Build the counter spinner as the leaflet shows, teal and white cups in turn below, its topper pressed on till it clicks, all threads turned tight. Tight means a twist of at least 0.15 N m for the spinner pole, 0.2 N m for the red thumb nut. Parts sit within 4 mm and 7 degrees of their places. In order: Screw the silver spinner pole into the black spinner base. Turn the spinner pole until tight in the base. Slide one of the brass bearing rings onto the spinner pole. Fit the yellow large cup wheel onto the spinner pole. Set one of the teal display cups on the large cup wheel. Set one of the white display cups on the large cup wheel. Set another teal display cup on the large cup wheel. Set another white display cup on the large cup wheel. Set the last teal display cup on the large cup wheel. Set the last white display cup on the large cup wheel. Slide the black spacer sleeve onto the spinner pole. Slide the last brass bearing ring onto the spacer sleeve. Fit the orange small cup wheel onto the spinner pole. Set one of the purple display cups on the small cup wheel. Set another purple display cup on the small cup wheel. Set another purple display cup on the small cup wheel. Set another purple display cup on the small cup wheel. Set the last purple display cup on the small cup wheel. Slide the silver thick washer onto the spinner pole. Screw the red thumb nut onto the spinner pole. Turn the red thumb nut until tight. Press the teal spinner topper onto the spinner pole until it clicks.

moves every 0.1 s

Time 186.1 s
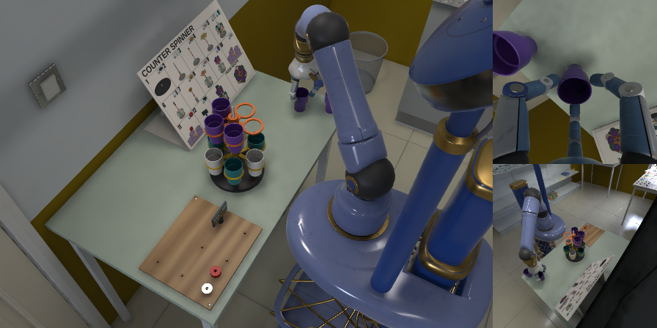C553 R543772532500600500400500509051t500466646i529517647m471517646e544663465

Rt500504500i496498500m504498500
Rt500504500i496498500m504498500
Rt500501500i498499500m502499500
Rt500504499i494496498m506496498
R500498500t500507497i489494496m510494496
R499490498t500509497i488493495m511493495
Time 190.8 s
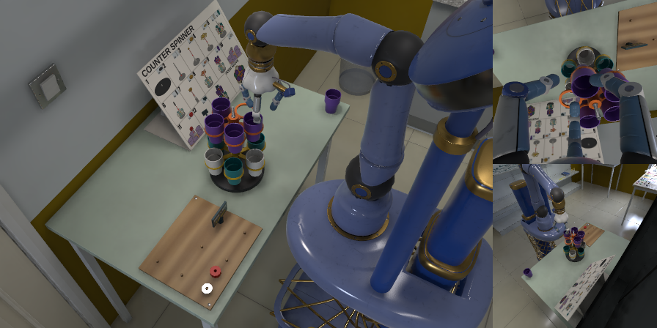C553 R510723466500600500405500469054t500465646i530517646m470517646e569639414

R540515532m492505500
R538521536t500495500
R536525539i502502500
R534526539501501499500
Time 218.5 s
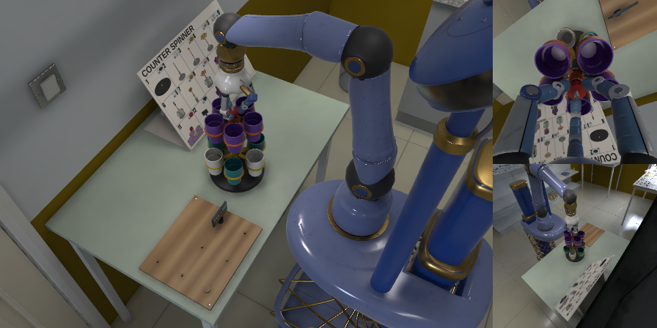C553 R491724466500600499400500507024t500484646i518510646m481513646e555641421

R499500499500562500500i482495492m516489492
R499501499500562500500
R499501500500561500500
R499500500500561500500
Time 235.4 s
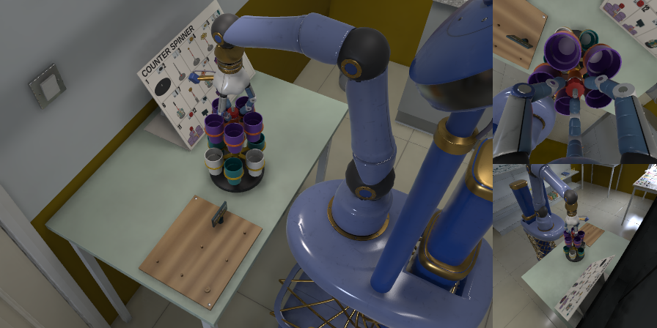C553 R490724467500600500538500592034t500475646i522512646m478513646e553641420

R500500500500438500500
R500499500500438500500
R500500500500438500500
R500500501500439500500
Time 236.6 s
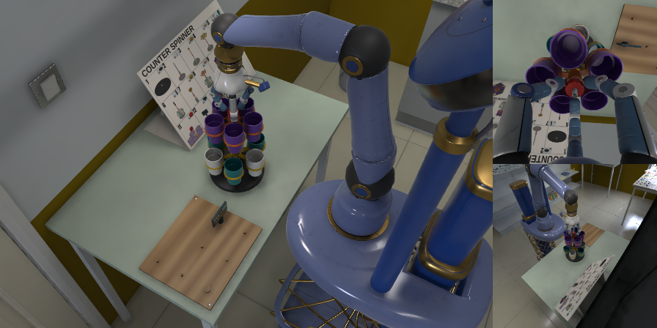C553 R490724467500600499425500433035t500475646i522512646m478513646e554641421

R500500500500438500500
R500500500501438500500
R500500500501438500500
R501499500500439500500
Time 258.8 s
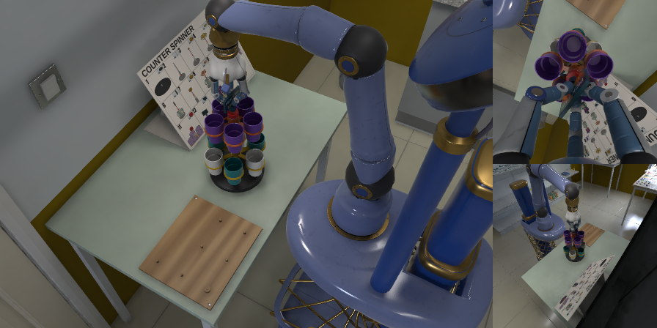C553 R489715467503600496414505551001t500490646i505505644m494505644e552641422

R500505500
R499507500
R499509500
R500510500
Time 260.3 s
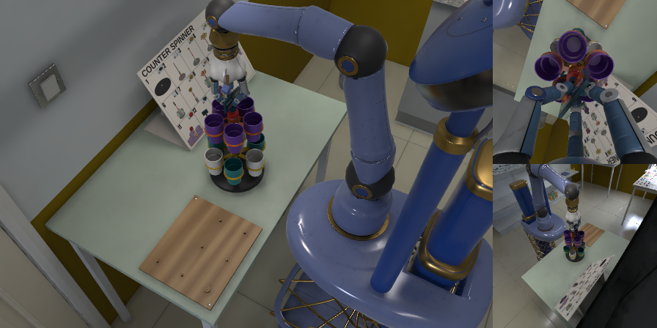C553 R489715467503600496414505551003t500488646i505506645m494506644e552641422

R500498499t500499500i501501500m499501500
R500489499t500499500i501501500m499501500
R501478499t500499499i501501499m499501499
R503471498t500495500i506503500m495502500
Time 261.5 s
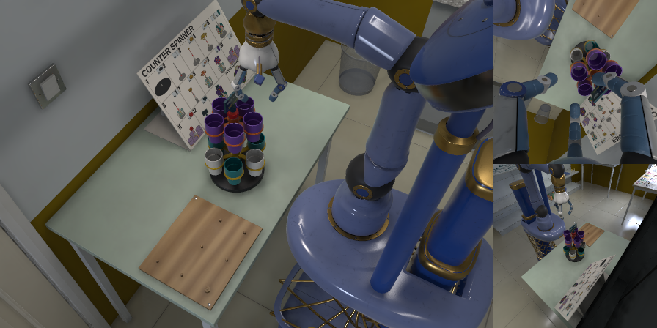C553 R507695454499600500414499551059t500462646i532519647m467519646e574639410

R504499498
hold
R500500500
hold
hold
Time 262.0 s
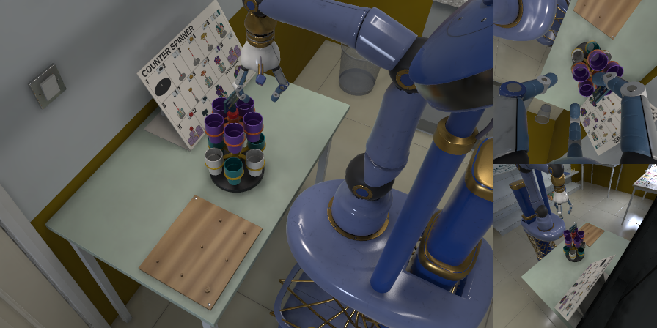C553 R507695454500600499414500551059t500462646i532519647m467519646e575639410

hold
hold
hold
hold
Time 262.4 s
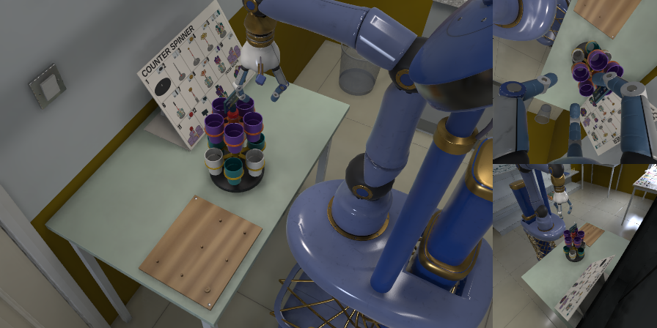C553 R507695454500600499414500551059t500462646i532519647m467519646e575639410

hold
hold
hold
hold
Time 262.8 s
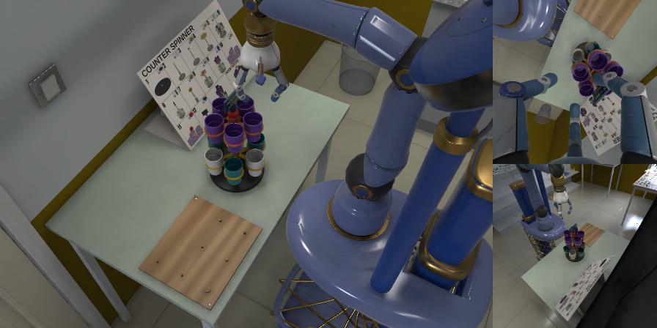C553 R507695454500600499414500551059t500462646i532519647m467519646e575639410

done
